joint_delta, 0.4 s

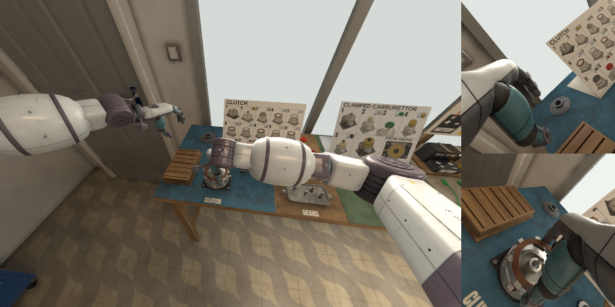R joints 86 24 -86 114 32 -80 67, 609 119 85, 1 -4 -100, 92 38 -1, 74, tips 21 -4 153, 21 124 154, 9 56 79. L joints 109 74 -101 110 63 -24 28, 746 333 215, 30 -15 -94, -85 40 -34, 69, tips 21 -13 153, 30 -103 154, 5 -103 154. Torso joints 498. Base. Head 6 46. Camera 184 9 647, 69 8 -72, 11 -99 0

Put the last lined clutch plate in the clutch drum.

R500500500500500500500509t501493499i500504499m500498508 L500500500500500500500501t500500500i500500500m500500500 B500500500 E499500
